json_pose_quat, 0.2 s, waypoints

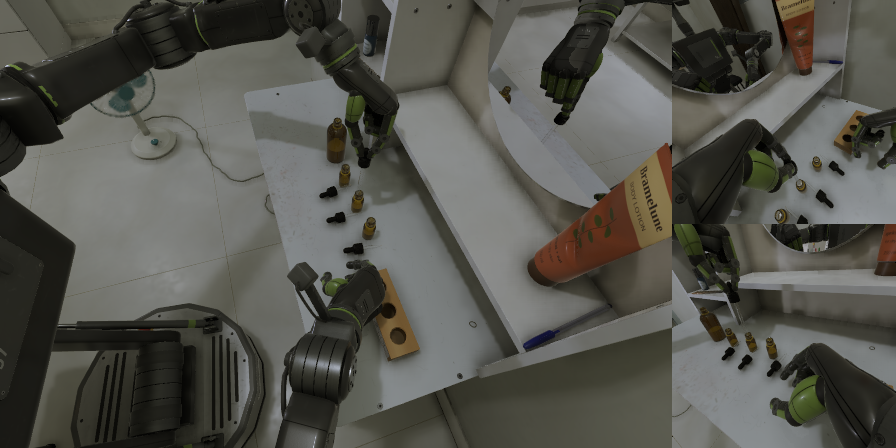R 499 55 55, -19 64 -74, 96 29 0, 17, tips 15 24 124, 15 69 125, 6 43 74, -10 40 66, -22 39 60. L 569 215 179, -11 -33 -94, -94 34 -1, 0, tips 16 -39 123, 17 -55 125, 7 -44 67, -10 -41 59, -21 -41 54. Base. Camera 428 -161 594, 13 50 -86, 98 -19 4
{"right": {"position": [0.499, 0.055, 0.055], "rotation": [0.286, -0.557, -0.749, -0.214], "gripper": 0.017, "thumb": [0.015, 0.024, 0.124], "index": [0.015, 0.069, 0.125], "middle": [0.006, 0.043, 0.074], "ring": [-0.010, 0.040, 0.066], "little": [-0.022, 0.039, 0.060]}, "left": {"position": [0.569, 0.215, 0.179], "rotation": [0.141, 0.563, -0.807, 0.106], "gripper": 0.000, "thumb": [0.016, -0.039, 0.123], "index": [0.017, -0.055, 0.125], "middle": [0.007, -0.044, 0.067], "ring": [-0.010, -0.041, 0.059], "little": [-0.021, -0.041, 0.054]}, "base": [0.000, 0.000, 0.000]}

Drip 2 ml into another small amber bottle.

{"right": {"position": [0.500, 0.055, 0.055], "little": [-0.021, 0.039, 0.060]}, "left": {"position": [0.568, 0.222, 0.199], "rotation": [0.141, 0.563, -0.807, 0.105], "thumb": [0.017, -0.047, 0.121], "index": [0.018, -0.047, 0.122], "middle": [0.007, -0.044, 0.064], "ring": [-0.010, -0.042, 0.057], "little": [-0.021, -0.042, 0.052]}}
